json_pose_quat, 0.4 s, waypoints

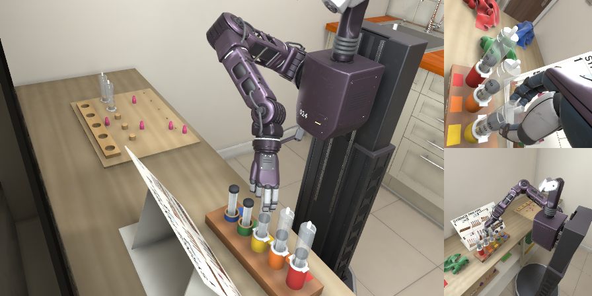R 424 189 191, -1 1 -100, 57 82 0, 31, tips 14 17 105, 21 61 106, 5 61 106, -9 36 47, -18 35 43. Base. Camera 879 656 765, -46 -68 -56, -85 53 6
{"arm": {"position": [0.424, 0.189, 0.191], "rotation": [0.005, -0.297, -0.955, -0.003], "gripper": 0.031, "thumb": [0.014, 0.017, 0.105], "index": [0.021, 0.061, 0.106], "middle": [0.005, 0.061, 0.106], "ring": [-0.009, 0.036, 0.047], "little": [-0.018, 0.035, 0.043]}, "base": [0.000, 0.000, 0.000]}

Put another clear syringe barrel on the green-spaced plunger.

{"arm": {"position": [0.427, 0.175, 0.235], "gripper": 0.045, "thumb": [0.013, 0.010, 0.105], "index": [0.020, 0.068, 0.106], "middle": [0.006, 0.068, 0.106], "ring": [-0.009, 0.035, 0.052], "little": [-0.018, 0.033, 0.048]}}
